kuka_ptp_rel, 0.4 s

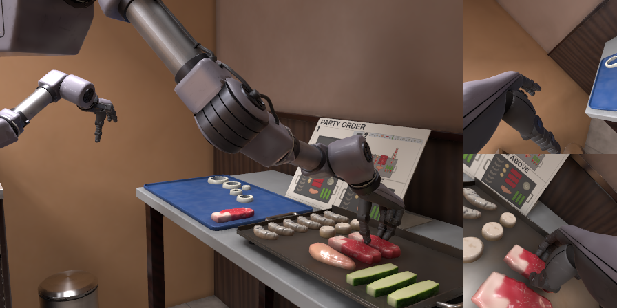R joints -8 44 76 26 -39 34, 406 -635 905, 0 0 -100, 85 -53 0, 33, tips 15 24 123, 23 72 125, 5 71 125, -12 42 56, -28 40 51. L joints -3 2 125 157 62 -166, 514 236 1088, 39 28 -88, -86 -23 -45, 96, tips 15 12 123, 26 -105 124, 5 -106 125, -16 -106 122, -40 -102 103. Torso joints 622. Base. Camera -604 -781 1261, 88 44 -17, 45 -89 0

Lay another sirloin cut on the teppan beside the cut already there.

R: PTP_REL {A1 0.57, A2 -1.19, A3 -1.51, A4 -0.84, A5 1.11, A6 -0.51}
R: GRIP(34.4)
R: SET_thumb({thumb_x -0.9, thumb_y -10.1, thumb_z 2.0})
R: SET_index({index_x 0.6, index_y 6.1, index_z 1.7})
R: SET_middle({middle_x 0.0, middle_y 6.0, middle_z 1.4})
R: SET_ring({ring_x -0.3, ring_y 0.1, ring_z 4.2})
R: SET_little({little_x -0.3, little_y -0.8, little_z 4.0})
L: PTP_REL {A1 -0.01, A2 0.38, A3 0.14, A4 0.19, A5 0.22, A6 0.11}
